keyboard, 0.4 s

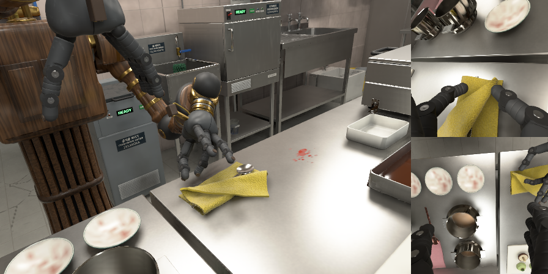R -154 107 395, 0 100 0, 80 0 59, 126, tips 0 -75 145, 23 74 147, 0 74 147, -23 74 147. L -56 329 536, -18 59 -79, -65 53 55, 32, tips 0 26 145, 23 -100 131, 0 -24 146, -23 -102 129. Camera 389, -3 42 91, 100 8 0

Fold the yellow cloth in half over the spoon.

L> d19 r17 w2 i2 q14 j7
